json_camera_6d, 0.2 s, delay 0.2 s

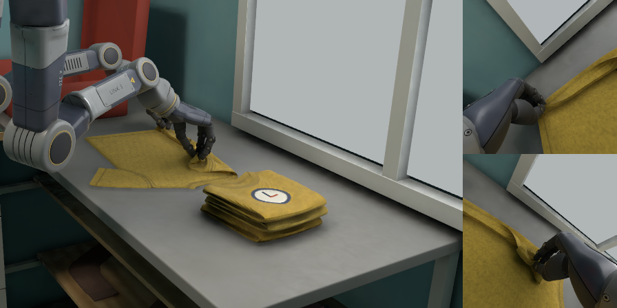R -81 -5 1508, 10 91 40, 87 -28 41, 0, tips 15 41 123, 21 56 126, 4 54 125, -13 49 122, -28 52 109. L -178 -75 1725, 11 91 41, -87 29 -41, 0, tips 16 -49 121, 21 -57 126, 3 -52 124, -12 -48 122, -28 -50 109. Base. Camera 527, 5 -94 -33
{"right": {"position": [-0.081, -0.005, 1.508], "rotation": [-0.488, -0.312, 0.816, 0.868, -0.275, 0.414], "gripper": 0.000, "thumb": [0.015, 0.041, 0.123], "index": [0.021, 0.056, 0.126], "middle": [0.004, 0.054, 0.125], "ring": [-0.013, 0.049, 0.122], "little": [-0.028, 0.052, 0.109]}, "left": {"position": [-0.178, -0.075, 1.725], "rotation": [0.485, 0.310, -0.818, -0.868, 0.288, -0.405], "gripper": 0.000, "thumb": [0.016, -0.049, 0.121], "index": [0.021, -0.057, 0.126], "middle": [0.003, -0.052, 0.124], "ring": [-0.012, -0.048, 0.122], "little": [-0.028, -0.050, 0.109]}, "base": [0.000, 0.000, 0.000]}

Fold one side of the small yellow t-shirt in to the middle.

{"right": {"position": [-0.084, -0.001, 1.509], "rotation": [-0.489, -0.312, 0.815, 0.867, -0.274, 0.415], "gripper": 0.000, "thumb": [0.016, 0.050, 0.120], "index": [0.021, 0.049, 0.123], "middle": [0.004, 0.052, 0.124], "ring": [-0.013, 0.049, 0.122], "little": [-0.028, 0.052, 0.109]}, "left": {"position": [-0.178, -0.076, 1.724], "rotation": [0.485, 0.312, -0.817, -0.868, 0.284, -0.407], "gripper": 0.000, "thumb": [0.021, -0.079, 0.101], "index": [0.019, -0.031, 0.113], "middle": [0.005, -0.042, 0.119], "ring": [-0.012, -0.048, 0.122], "little": [-0.027, -0.051, 0.109]}, "base": [0.000, 0.000, 0.000]}
